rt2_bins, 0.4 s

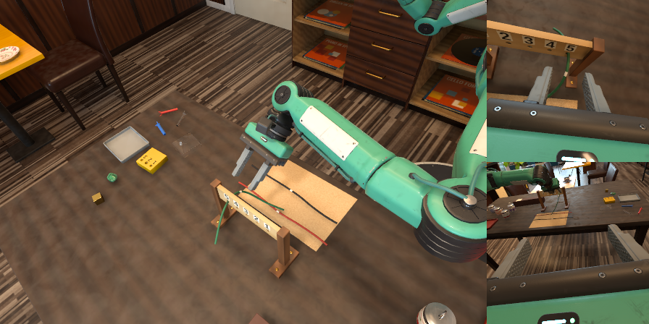R 593 -35 1091, -7 98 -18, 100 7 0, 110. L 458 683 926, 17 70 -69, 98 -13 11, 44. Camera 127 997 1511, 47 -45 -76, -78 -62 -11

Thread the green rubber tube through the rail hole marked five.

0 128 128 128 128 128 128 0 129 107 158 136 127 130 154
